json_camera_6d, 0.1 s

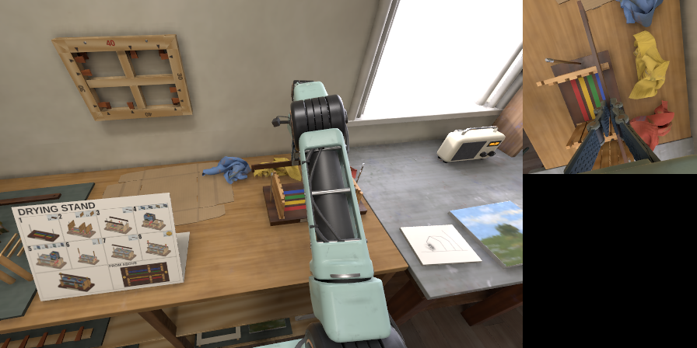R 134 -56 904, 1 74 67, -15 -66 73, 5. Base. Camera 745, 0 -75 -67
{"arm": {"position": [0.134, -0.056, 0.904], "rotation": [-0.989, 0.106, -0.104, -0.149, -0.663, 0.734], "gripper": 0.005}, "base": [0.000, 0.000, 0.000]}

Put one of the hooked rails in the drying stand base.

{"arm": {"position": [0.176, -0.071, 0.901], "rotation": [-0.989, 0.105, -0.103, -0.147, -0.663, 0.734], "gripper": 0.000}, "base": [0.000, 0.000, 0.000]}
